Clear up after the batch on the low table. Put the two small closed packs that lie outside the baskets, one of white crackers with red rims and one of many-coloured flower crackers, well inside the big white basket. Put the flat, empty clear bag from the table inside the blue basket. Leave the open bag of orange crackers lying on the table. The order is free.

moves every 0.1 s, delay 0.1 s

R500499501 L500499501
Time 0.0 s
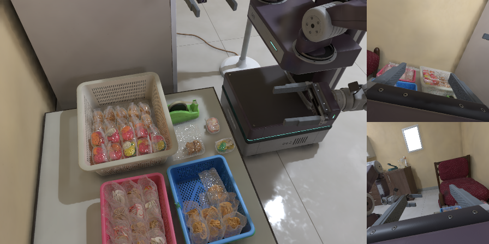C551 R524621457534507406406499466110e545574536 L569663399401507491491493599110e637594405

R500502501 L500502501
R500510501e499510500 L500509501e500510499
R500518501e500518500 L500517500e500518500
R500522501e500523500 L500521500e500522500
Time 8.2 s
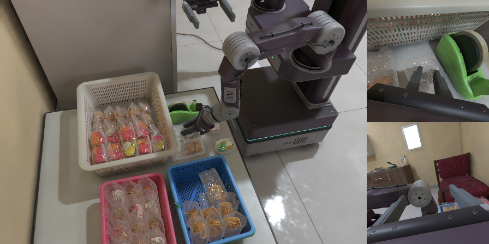C551 R523631457534507406406499466110e545584536 L499756446436575517525500597026e542641435

L501502501500500500490
L501503501500500500490
L501503500500500499491
L501503500500500499493
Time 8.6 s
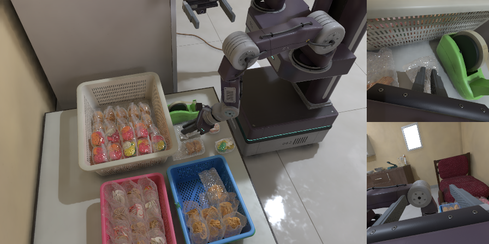C551 R524631457534507406406499466110e545584536 L499756446436575516525501597012e542641435

L501503500500500499494
hold
hold
hold
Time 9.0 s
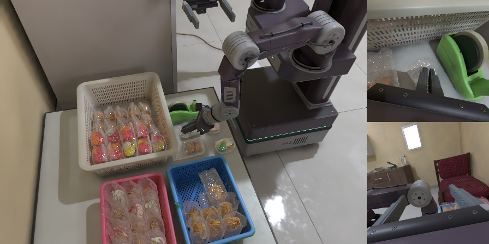C551 R524631457534507406406499466110e545584536 L499756446436575516525500597004e542641435

hold
hold
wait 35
L504494500
L506485499
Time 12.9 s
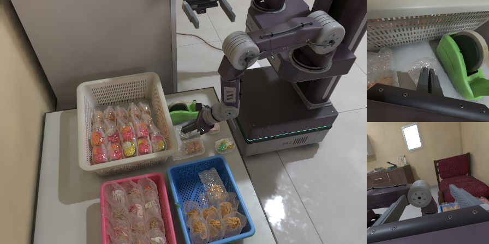C551 R523631457534507406406499466110e545584536 L500755446437576516525500597003e542640435

L507473498
L509467497
L509466497
L508469498
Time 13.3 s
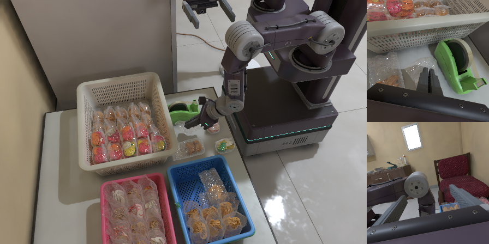C551 R523631457534507406406499466110e546584536 L503743445437576516525500597003e544628433

L507475498
L505482499
L503490500
L501496500
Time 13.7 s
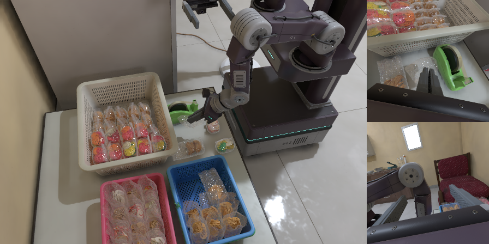C551 R523631457534507406406499466110e546584536 L505735445437576516525500597003e546620433

hold
hold
L504493492500497500500
L508485483500493500500
L511478472500489501500
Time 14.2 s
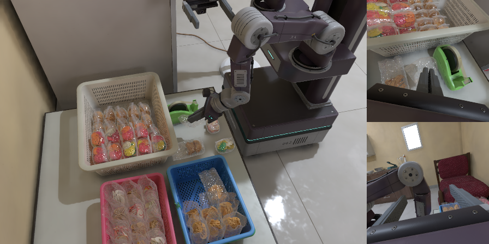C551 R523631457534507406406499466110e546584536 L506733442436576515522500597003e548617431

L512475463500485501500
L510476455500483500500
L507479450500482500500
L503484447500481500500
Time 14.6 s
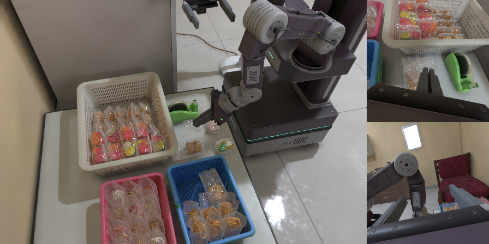C551 R523631457534507406406499466110e545584536 L511724426434575501501500600003e556608424

L500489444500481501500
L496494443499482501500
L493498443499483500500
L492500444499484500500
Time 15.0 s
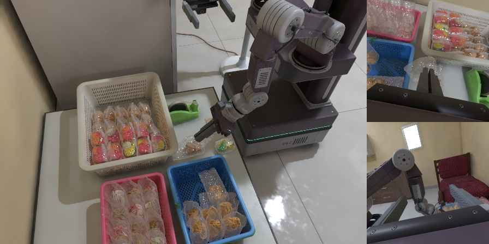C551 R523631457534507406406499466110e546584536 L511720403435575485476499597003e562606419

L492503445499485500500
L494512452499487500500
L495520461499490501500
L497528473
